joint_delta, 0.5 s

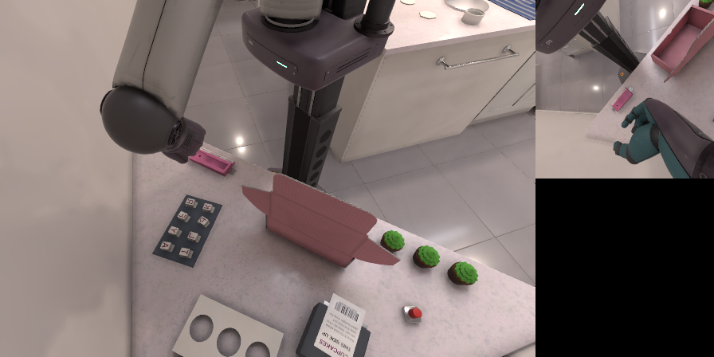R joints -43 48 -21 93 -9 72 -90, 432 64 342, 12 -91 -40, -60 25 -76, 16, tips 15 25 125, 15 68 126, 6 43 74, -10 40 66, -21 39 59. Torso joints 929. Base. Camera 513 475 693, -36 -44 -82, -78 63 1

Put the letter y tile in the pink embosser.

R476455481608546279643501t500500500i500500500m500500499l500500500 B500500500
